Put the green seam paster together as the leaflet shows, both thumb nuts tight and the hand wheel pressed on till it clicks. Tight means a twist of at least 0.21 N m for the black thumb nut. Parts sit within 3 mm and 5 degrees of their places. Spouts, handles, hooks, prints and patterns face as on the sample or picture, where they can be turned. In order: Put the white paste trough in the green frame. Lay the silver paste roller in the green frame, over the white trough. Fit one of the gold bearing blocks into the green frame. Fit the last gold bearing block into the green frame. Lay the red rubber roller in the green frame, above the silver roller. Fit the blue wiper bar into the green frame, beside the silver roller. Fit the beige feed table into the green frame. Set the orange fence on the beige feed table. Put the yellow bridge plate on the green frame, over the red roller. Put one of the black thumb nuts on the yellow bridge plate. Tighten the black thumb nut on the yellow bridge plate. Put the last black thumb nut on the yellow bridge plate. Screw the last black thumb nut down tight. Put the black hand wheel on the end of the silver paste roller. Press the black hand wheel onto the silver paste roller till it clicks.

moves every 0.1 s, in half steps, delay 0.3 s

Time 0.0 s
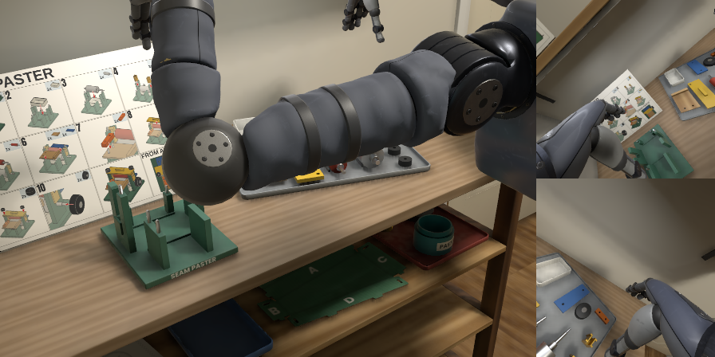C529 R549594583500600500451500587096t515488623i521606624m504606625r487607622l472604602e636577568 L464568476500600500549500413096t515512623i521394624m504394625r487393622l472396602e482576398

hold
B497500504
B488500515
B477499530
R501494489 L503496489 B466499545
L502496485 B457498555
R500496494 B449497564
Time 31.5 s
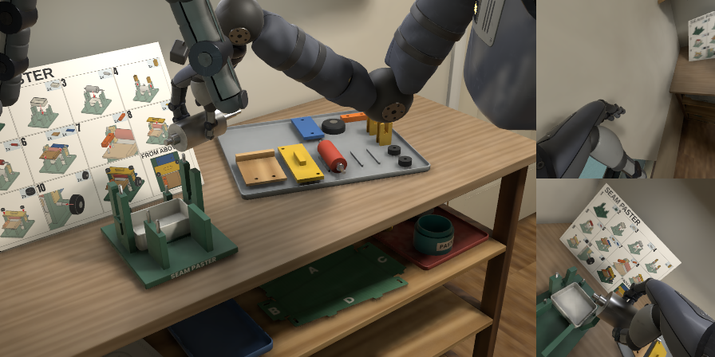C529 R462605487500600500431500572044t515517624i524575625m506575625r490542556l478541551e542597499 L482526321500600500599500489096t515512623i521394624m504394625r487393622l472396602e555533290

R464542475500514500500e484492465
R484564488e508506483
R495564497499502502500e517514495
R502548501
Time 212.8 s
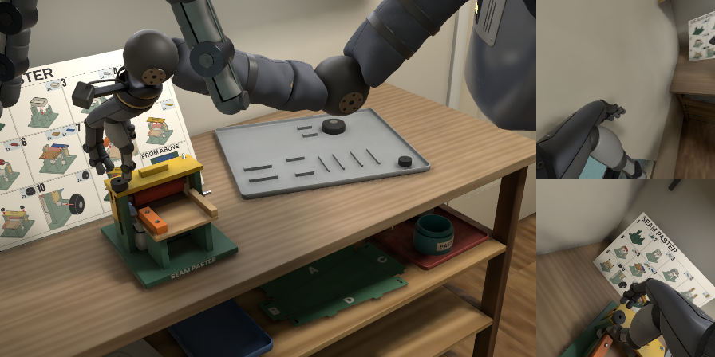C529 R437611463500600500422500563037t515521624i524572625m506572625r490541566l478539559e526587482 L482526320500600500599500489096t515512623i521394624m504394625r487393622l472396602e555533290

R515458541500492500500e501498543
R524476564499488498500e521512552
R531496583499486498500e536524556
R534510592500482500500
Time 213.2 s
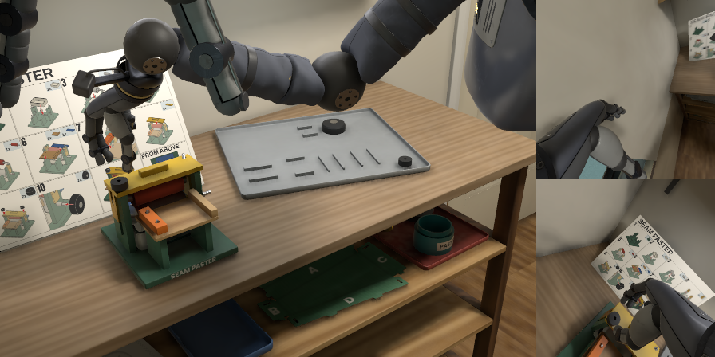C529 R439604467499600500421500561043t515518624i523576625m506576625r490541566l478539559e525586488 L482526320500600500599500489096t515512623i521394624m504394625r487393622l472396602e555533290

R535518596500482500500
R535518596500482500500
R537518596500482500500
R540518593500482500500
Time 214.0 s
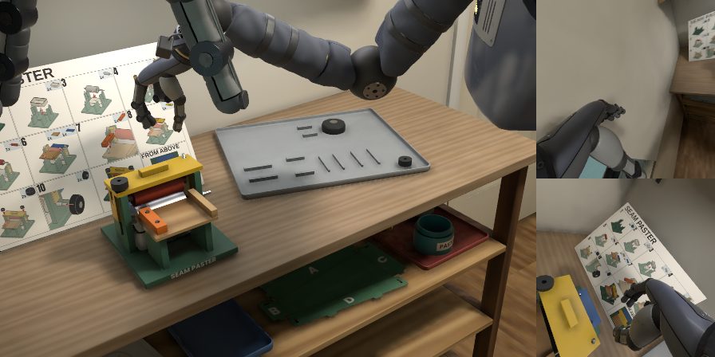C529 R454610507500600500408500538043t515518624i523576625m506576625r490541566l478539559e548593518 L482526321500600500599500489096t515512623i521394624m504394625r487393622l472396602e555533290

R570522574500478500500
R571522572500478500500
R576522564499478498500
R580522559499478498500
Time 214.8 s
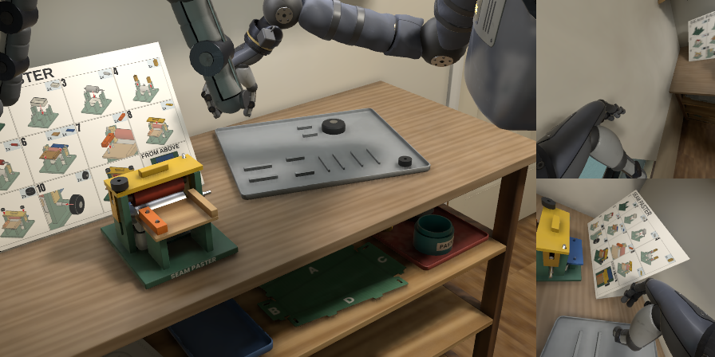C529 R483618536500600500400500507043t515518624i523576625m506576625r490541566l478539559e589585541 L482526321500600500599500489096t515512623i521394624m504394625r487393622l472396602e555533290

R599522521499478498500
R600524516499478498500
R600524510499480498500
R602522501499480498500
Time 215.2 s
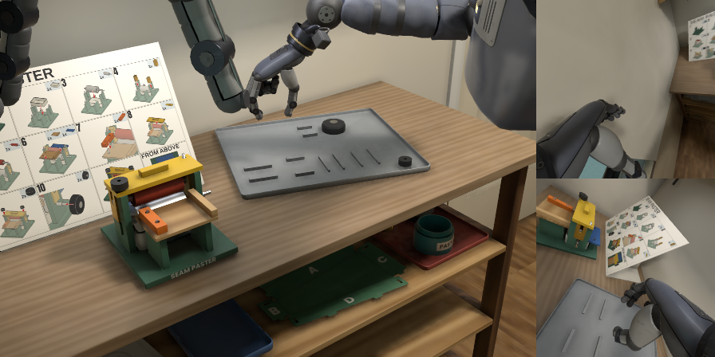C529 R504623543499600500400499490043t515518624i523576625m506576625r490541566l478539559e610576543 L482526321500600500599500489096t515512623i521394624m504394625r487393622l472396602e555533290

R602520493500480500500
R602518487500480500500e575484446
R601518483501482498500e567506426
R600518479501482498500e557526406
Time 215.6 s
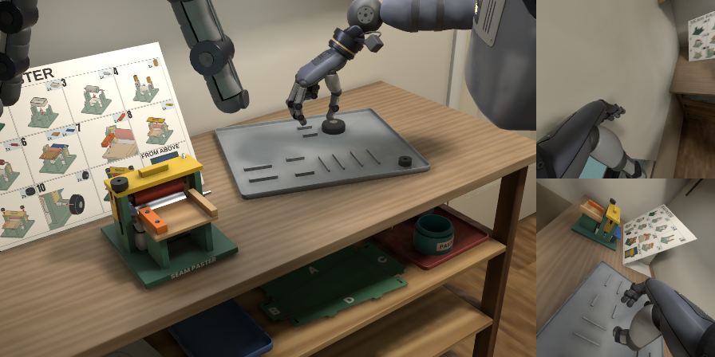C529 R529628544499600500404499473043t515518624i523576625m506576625r490541566l478539559e628569536 L482526321500600500599500489096t515512623i521394624m504394625r487393622l472396602e555533290

R598520479500482500500e546534394
R596522480500482500500e532534396
R585530483499484498500e520524416
R567536486499488498500e510520437
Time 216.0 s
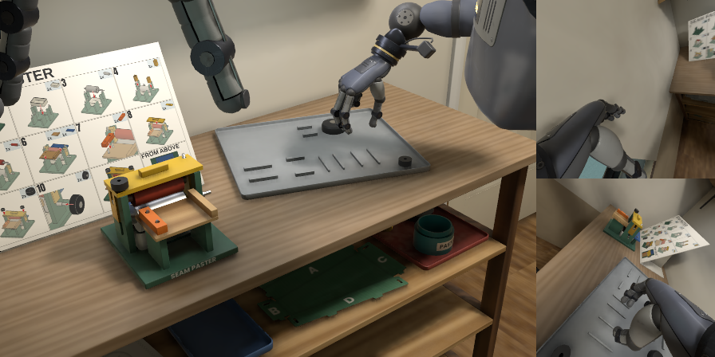C529 R551632540499600500408500461043t515518624i523576625m506576625r490541566l478539559e642573517 L482526321500600500599500489096t515512623i521394624m504394625r487393622l472396602e555533290

R540536493499492498500e496524455
R516532498e489522476
R504528499
R500526500
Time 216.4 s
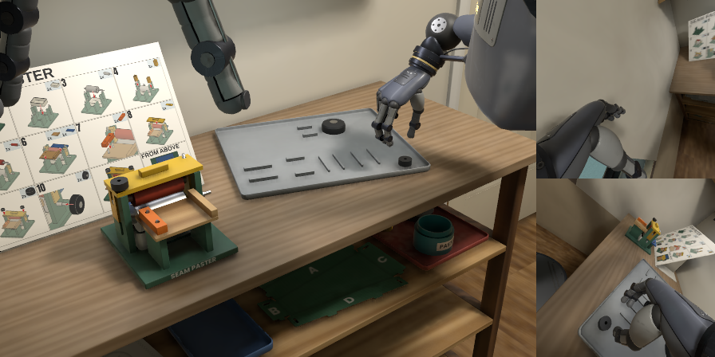C529 R566638537500600500412500453043t515518624i523576625m506576625r490541566l478539559e644579501 L482526320500600500599500489096t515512623i521394624m504394625r487393622l472396602e555533290

R500516500
hold
hold
hold
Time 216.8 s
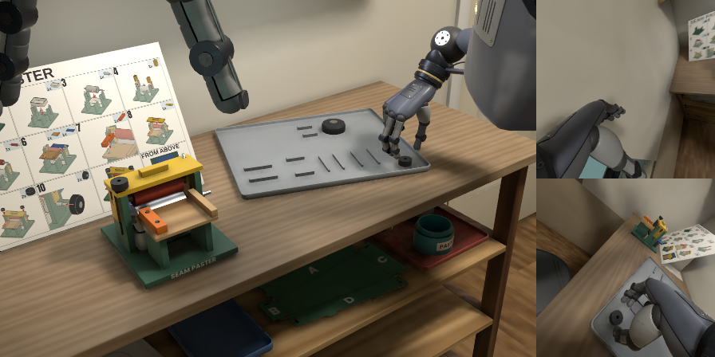C529 R567644537500600500412500452043t515518624i523576625m506576625r490541566l478539559e643581500 L482526321500600500599500489096t515512623i521394624m504394625r487393622l472396602e555533290

R500502500
R500506500
R500510500
R500510500
R500510500
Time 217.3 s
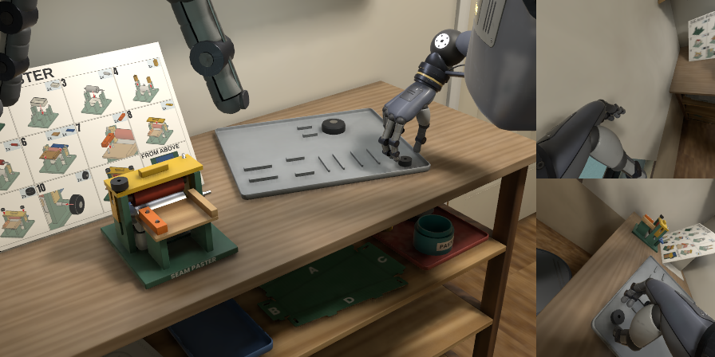C529 R567645537500600500412500452043t515518624i523576625m506576625r490541566l478539559e643581500 L482526321500600500599500489096t515512623i521394624m504394625r487393622l472396602e555533290

R500512500
R500512500
R501512502
R501508502
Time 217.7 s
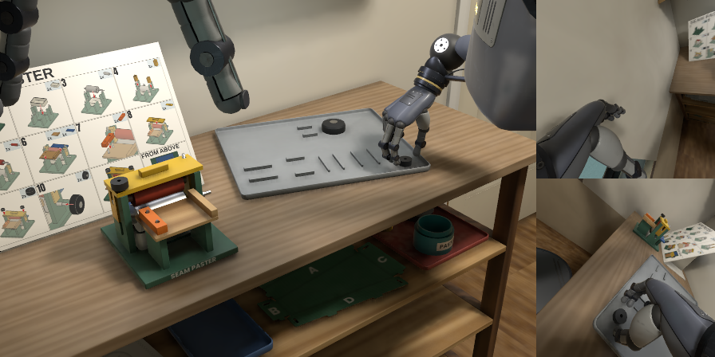C529 R567647537500600500412500452043t515518624i523576625m506576625r490541566l478539559e642582500 L482526320500600500599500489096t515512623i521394624m504394625r487393622l472396602e555533290

R500504500
hold
hold
Rt500503500i500498500m500497500
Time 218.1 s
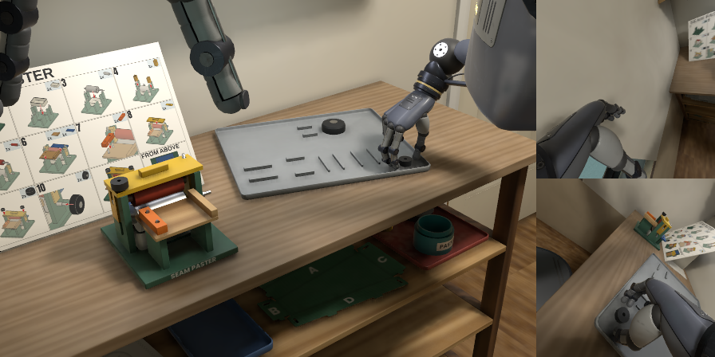C529 R567649537500600500412500452043t515518624i523576625m506576625r490541566l478539559e641582500 L482526321500600500599500489096t515512623i521394624m504394625r487393622l472396602e555533290

Rt500505500i500496500m500495500
Rm500495500
Ri500496500m500495500
Rt500503500i500496500m500495500
Rm500495500
Ri500496500m500495500
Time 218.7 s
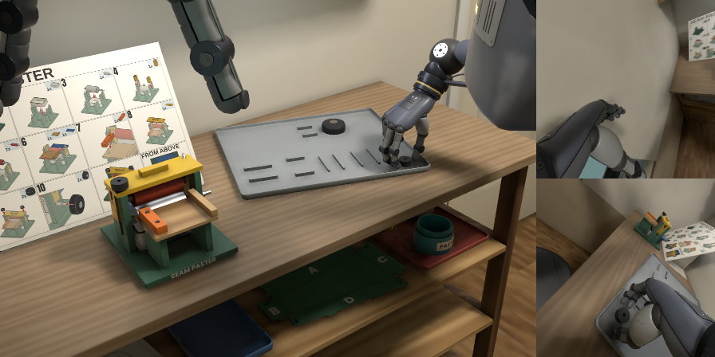C529 R567649537500600500412500452035t515522624i523573625m506571625r490541566l478539559e641582500 L482526321500600500599500489096t515512623i521394624m504394625r487393622l472396602e555533290

Rt500503500m500495500
Ri500497500m500495500
Rt500503501i500497501m500495500
Rt500498501i500497501m500500499
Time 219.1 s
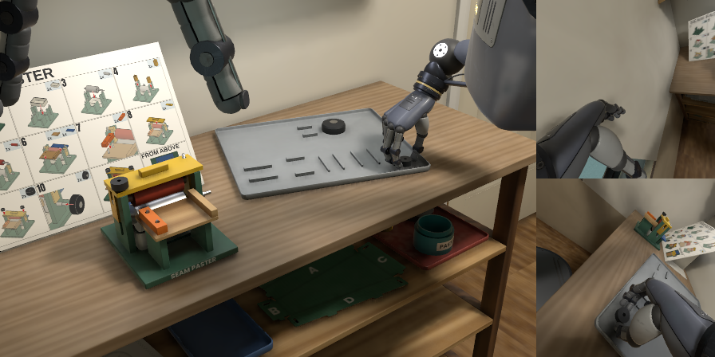C529 R567649537500600500412500452027t515525624i523568625m506565625r490541566l478539559e641582500 L482526320500600500599500489096t515512623i521394624m504394625r487393622l472396602e555533290

Rt500498500i500496500m500501499
Ri500494500
Ri500494500
Ri500494500
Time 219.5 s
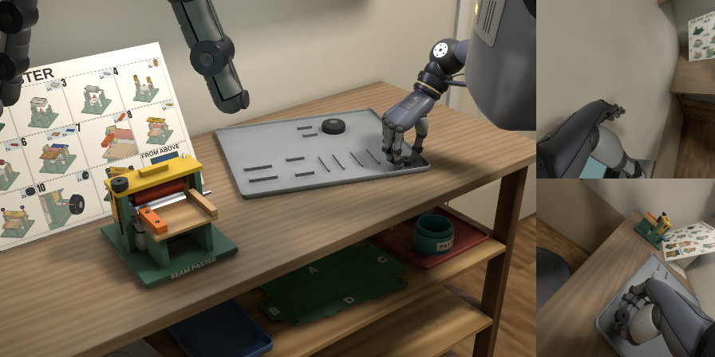C529 R567649537500600500412500452025t515524625i523565626m506563625r490541566l478539559e641582500 L482526320500600500599500489096t515512623i521394624m504394625r487393622l472396602e555533290

Rt501506499i500499499m500499500
Rt501511498i500498498m500497499r500500498l501500498
Rt502515497i499496498m500495499r500500497
R500498500t501512498i499493498l501500497
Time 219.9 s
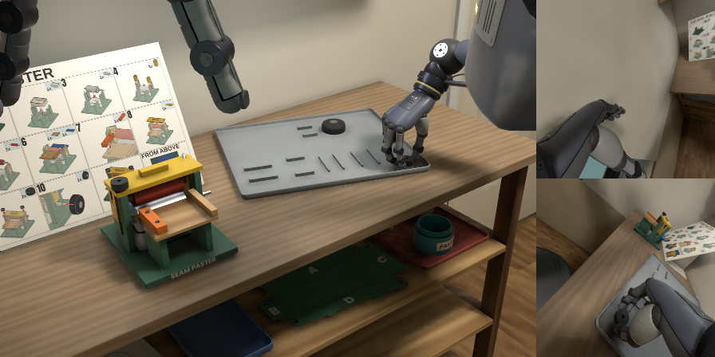C529 R567649537500600500412500452024t514522624i524560626m506564625r490541566l478539559e641582500 L482526320500600500599500489096t515512623i521394624m504394625r487393622l472396602e555533290

R495476497i498492498r500500497
R486450494500498500500t501508499r500500497l501500498
R463442485500496500500t501507499i499493498m499498499l500500498
R439446475500494500500r500500497l500500498
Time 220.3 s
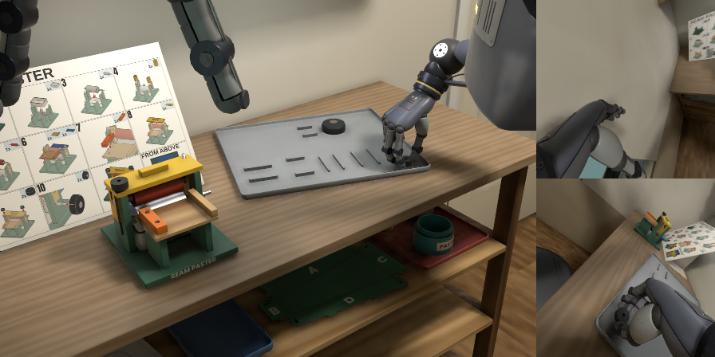C529 R566648537500600500412500452020t515527624i524562626m507562625r490541563l479540557e642582500 L482526321500600500599500489096t515512623i521394624m504394625r487393622l472396602e555533290

R420456466498492501500t502508498i499494498l500500498
R411466462498490501500r500501497l500501498e454528537
R408472461500490500500e445534540
R408472461500490500500e439532544
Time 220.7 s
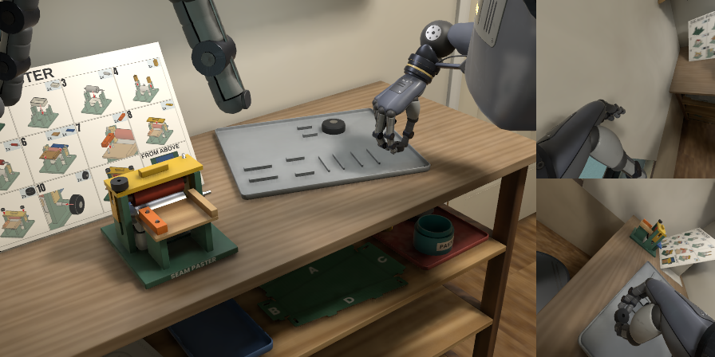C529 R554636531500600500414500448021t514526624i524561626m506561625r490540559l479540554e639582506 L482526320500600500599500489096t515512623i521394624m504394625r487393622l472396602e555533290

R408472461500490500500r499501499l500501499e432530546
R409472463501490502500e425528543
R409472463501490502500e417528539
R408472461498490501500t502509498i499493498r500501499l500500499
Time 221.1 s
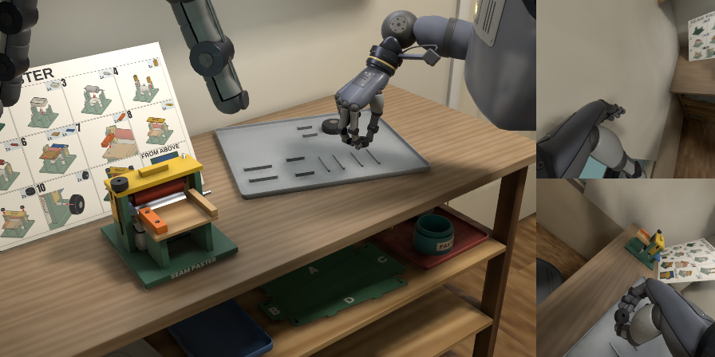C529 R537630524501600500418501443021t515526624i524561626m506561625r490541558l479541553e626589515 L482526321500600500599500489096t515512623i521394624m504394625r487393622l472396602e555533290

R408472461498492501500
R408472461500492500500t502510498m500498499
R408472461501490502500t501511498m500497499
R408472461499490502500i499492498e394514508
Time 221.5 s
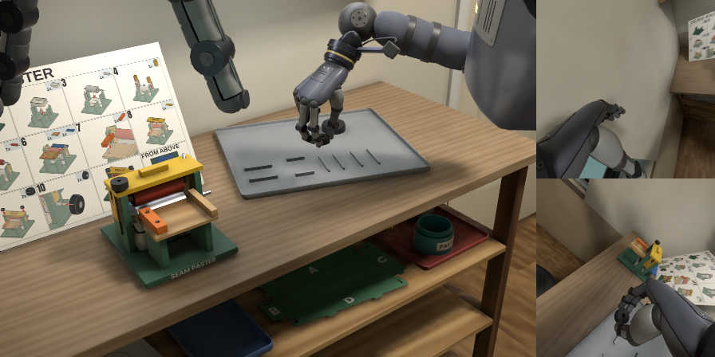C529 R517624515501600500423500437021t515526624i524561626m506561625r490542557l478541551e606594523 L482526321500600500599500489096t515512623i521394624m504394625r487393622l472396602e555533290

R408474461498490501500l500501500e392510498
R410472458500490500500i499492497e393502494
R408472461501490502500i498492497e394496490
R408472461499492502500
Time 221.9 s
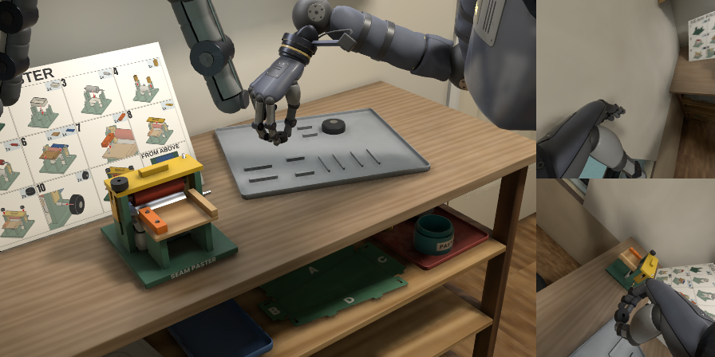C529 R497618506500600500427500431020t514526624i524561626m506561625r490543556l478541551e582597526 L482526321500600500599500489096t515512623i521394624m504394625r487393622l472396602e555533290

R410472460499492502500
R413474462500490500500
R423486467500492500500
R437502474501494502500
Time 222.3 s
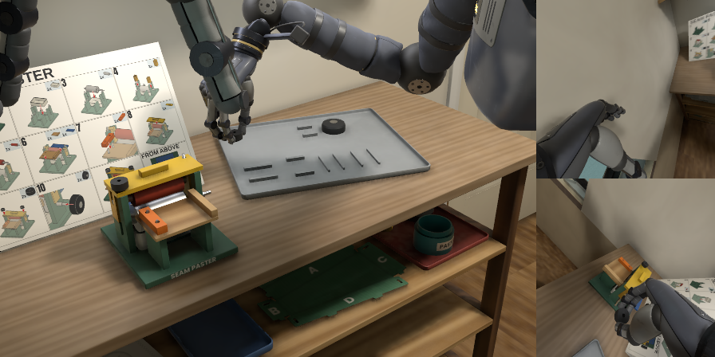C529 R474612496500600500433500426020t514526624i523561626m506561625r490543556l478542551e559595523 L482526321500600500599500489096t515512623i521394624m504394625r487393622l472396602e555533290

R460516484501496502500
R483520492t503511497
R498514499t503509498i499493498m501498499
Rt503508498i499494498m501499499
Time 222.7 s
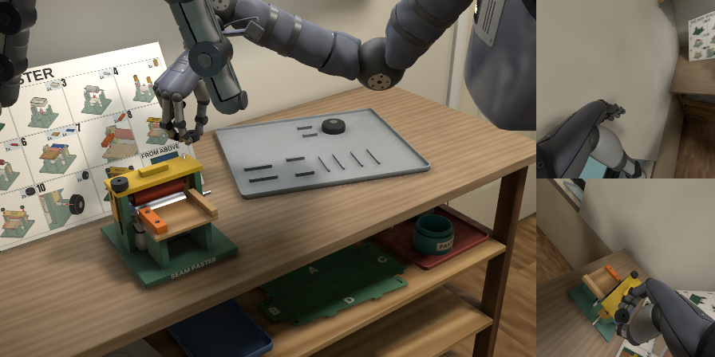C529 R461611491501600500437501422020t514526624i523561626m506561625r490543556l478542551e545591519 L482526320500600500599500489096t515512623i521394624m504394625r487393622l472396602e555533290

Rt502508498
R500500500
hold
hold
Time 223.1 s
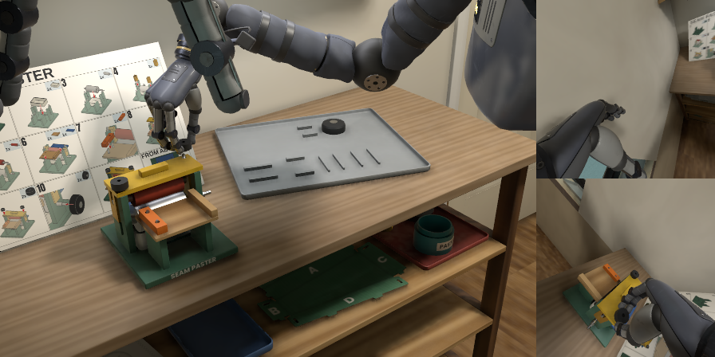C529 R460613490500600500437500422021t515526624i523561626m507561624r490543556l478542551e546592518 L482526321500600500599500489096t515512623i521394624m504394625r487393622l472396602e555533290

R499502498
R497504497
R495504497
R496504499
R500504500
